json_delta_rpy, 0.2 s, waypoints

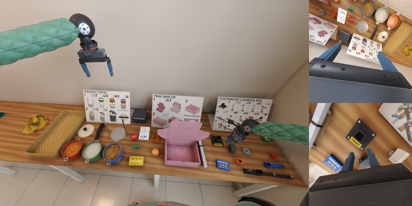R 521 -578 94, 12 16 -98, 70 -72 -3, 38. L 699 243 565, 0 0 -100, 0 100 0, 110. Base. Camera 144 -9 865, 72 -5 -69, -7 -100 0

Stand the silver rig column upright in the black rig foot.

{"right": {"position": {"x": 25.1, "y": 42.1, "z": 13.5}, "rotation": {"roll": -7.8, "pitch": 7.1, "yaw": -14.0}}, "left": {"position": {"x": -0.6, "y": -0.4, "z": 0.4}, "rotation": {"roll": -0.1, "pitch": -0.1, "yaw": 0.0}}, "base": {"forward": 0.1, "left": 0.0, "turn_left": 0.1}}
